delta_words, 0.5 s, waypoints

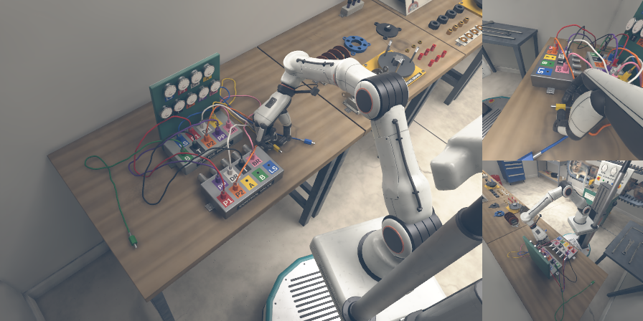R 172 1054 798, 20 90 -40, -88 -1 -47, 8, tips 25 45 154, 25 87 156, 9 62 104, -14 57 93, -30 55 84. Base. Camera 1059, 4 82 57, 100 -5 0

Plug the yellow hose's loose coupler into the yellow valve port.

R down 7 near 1 tipright 1 open 2t500502501i499502501m500500502r500500501l500500501 B500500500
